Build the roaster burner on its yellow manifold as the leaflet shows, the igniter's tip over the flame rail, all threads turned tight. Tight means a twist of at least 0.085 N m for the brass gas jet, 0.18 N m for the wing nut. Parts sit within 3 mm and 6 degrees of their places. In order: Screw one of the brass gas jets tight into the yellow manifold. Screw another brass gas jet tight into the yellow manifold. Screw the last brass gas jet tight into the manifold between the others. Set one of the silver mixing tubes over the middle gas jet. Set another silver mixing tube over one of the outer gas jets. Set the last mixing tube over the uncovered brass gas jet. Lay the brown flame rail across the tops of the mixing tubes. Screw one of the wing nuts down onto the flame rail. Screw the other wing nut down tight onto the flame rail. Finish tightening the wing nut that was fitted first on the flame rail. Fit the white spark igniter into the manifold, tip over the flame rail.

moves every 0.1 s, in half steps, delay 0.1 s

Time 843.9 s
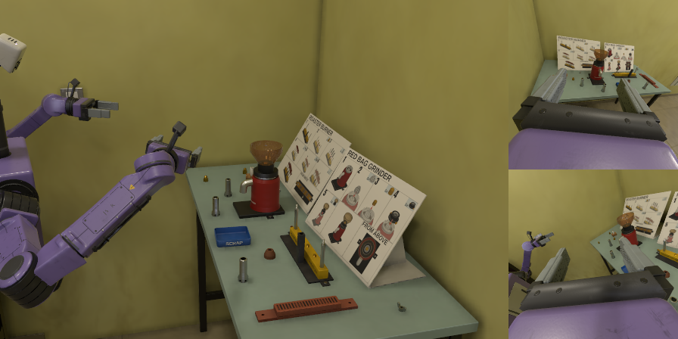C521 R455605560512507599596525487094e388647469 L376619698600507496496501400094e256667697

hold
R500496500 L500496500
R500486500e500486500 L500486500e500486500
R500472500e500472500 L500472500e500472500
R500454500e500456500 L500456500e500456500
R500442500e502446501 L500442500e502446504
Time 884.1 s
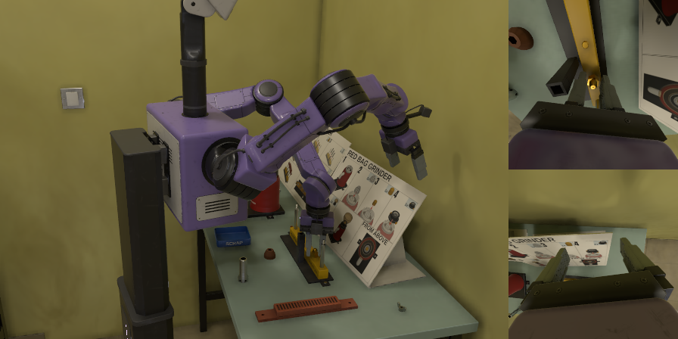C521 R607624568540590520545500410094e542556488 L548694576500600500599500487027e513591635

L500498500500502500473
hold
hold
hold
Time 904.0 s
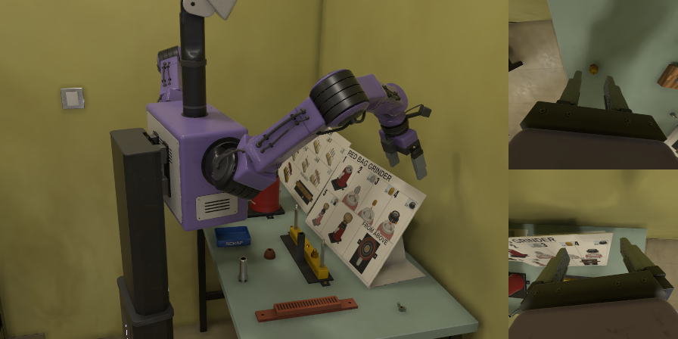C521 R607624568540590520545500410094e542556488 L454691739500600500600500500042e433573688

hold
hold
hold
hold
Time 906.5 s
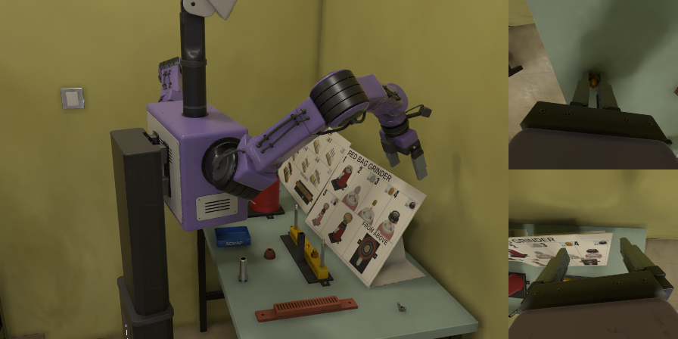C521 R607624568540590520545500410094e542556488 L454704740500600500600500495018e432582692

L517444492503512499500
L540424484506520499500
L565416472507528497500
L585416464509532497500
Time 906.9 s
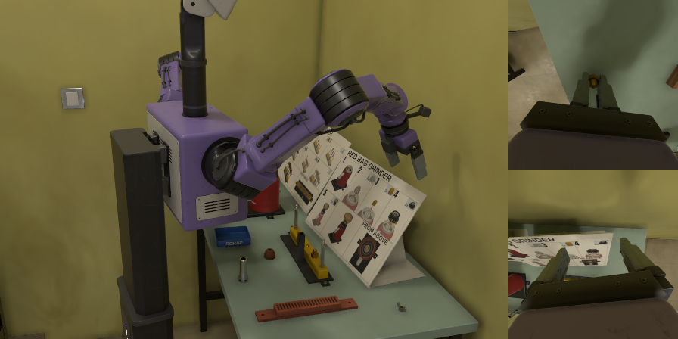C521 R607624568540590519544500410094e542556488 L458695738501600502599500488018e434573688

L597422457509534497500e536430461
L604426454509534497500
L609432450509534497500
L611434450508534496500
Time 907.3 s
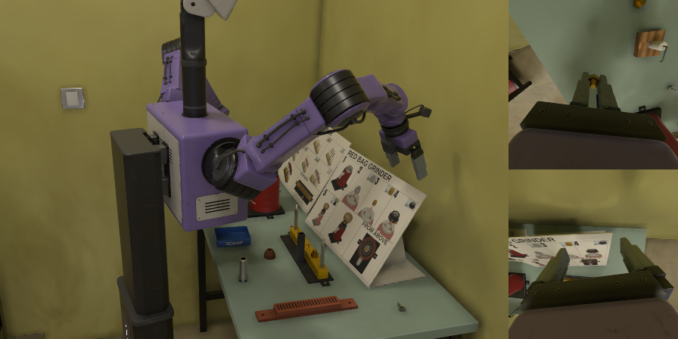C521 R607624568540590519544500410094e542557488 L474681731503600508595499468018e440561682

L611436447508532496500
L611438447509532494500
L612440445511532495500e539462461
L611440443511532495500e539466461
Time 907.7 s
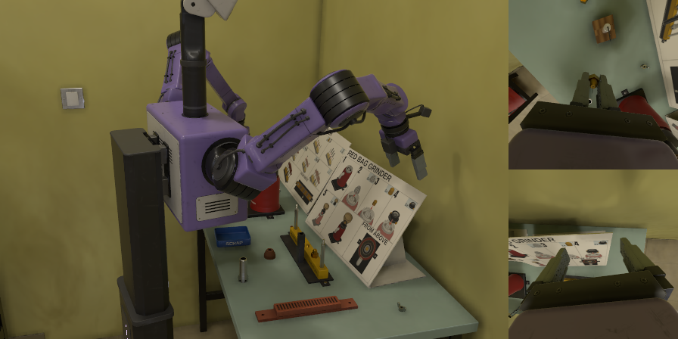C521 R607624568540590519544500410094e542557488 L493670722508599513587499451018e446554676

L611442440511532495500e539468461
L609444436510532492500e534472465
L608448430510532492500e532476466
L605452427509532494500e532480466
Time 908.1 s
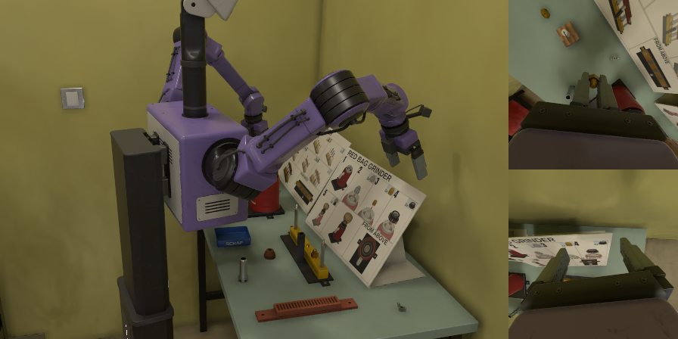C521 R607624568540590519544500410094e542556488 L511661712514598517576501435018e452549669

L601456419509532494500e532482466
L597462411506532495500e534484465
L589468401503532495500e534484465
L581476391502530497500e534488465
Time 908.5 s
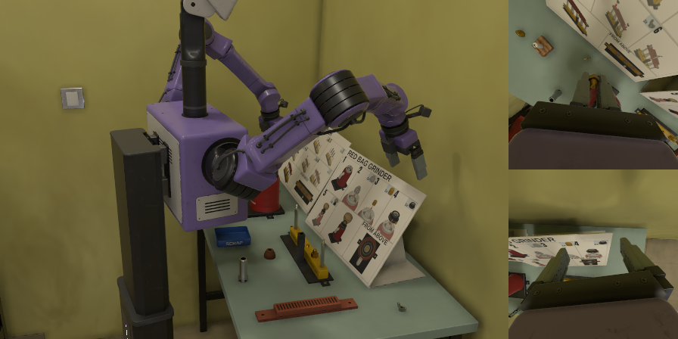C521 R607624568540590519544500410094e542557488 L529653698520596519563502422018e459546663

L570484383501530498500e532488466
L560494376500528500500e535492466
L548502373496528502500e535494466
L539510367495526504500e537496467
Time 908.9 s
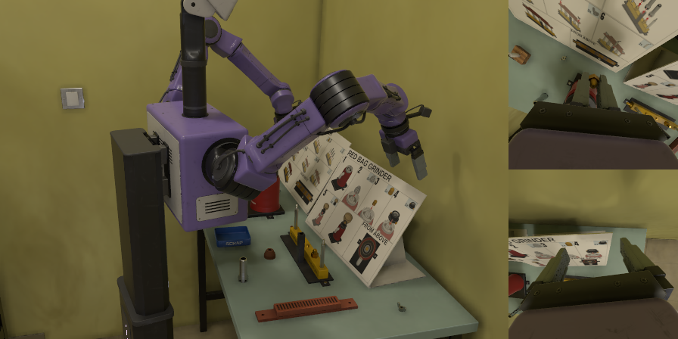C521 R607624568540590519544500410094e542557488 L539651681523596517550503414018e463544658

L529516365494526505500e537498467
L522522365496524507500
L512526365494524508500
L507530365493524510500
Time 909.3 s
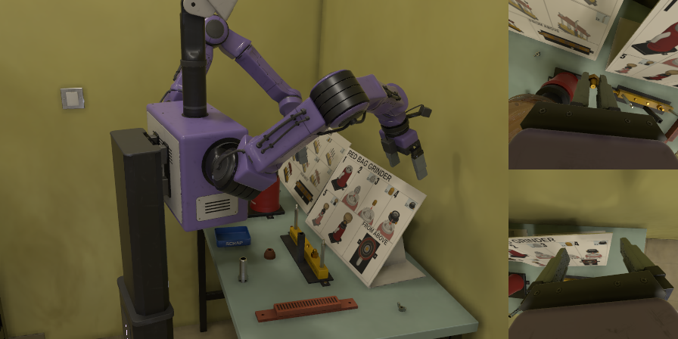C521 R607624568540590519544500410094e542557488 L545654655522597511535502406018e472544649

L500534365494524513500
L496538367495524514500e551514457
L491544371495524514500e556518453
L487550373496524517500e559524453
